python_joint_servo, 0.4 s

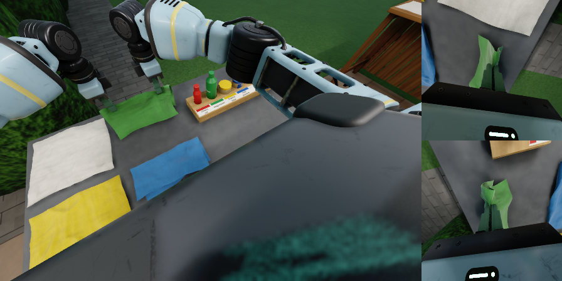R joints 113 9 -81 51 82 -93 -49, 645 -86 914, 0 1 -100, -100 -2 0, 2. L joints 113 9 -82 53 83 -93 -45, 641 82 914, 0 -1 -100, 100 2 0, 2. Torso joints 398. Base. Head -31 61. Camera 174 -34 1284, 42 -25 -87, -52 -85 0
right.servo_j([1.972, 0.150, -1.416, 0.898, 1.426, -1.629, -0.854])
right.gripper.move(0.002)
left.servo_j([1.978, 0.157, -1.433, 0.929, 1.442, -1.621, -0.789])
left.gripper.move(0.002)
torso.move(0.398)
base.move(0.000, 0.000, 0.000)
head.move(-0.546, 1.061)

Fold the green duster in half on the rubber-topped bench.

right.servo_j([2.012, 0.101, -1.402, 0.785, 1.429, -1.657, -0.919])
right.gripper.move(0.005)
left.servo_j([2.017, 0.109, -1.417, 0.824, 1.445, -1.650, -0.846])
left.gripper.move(0.000)
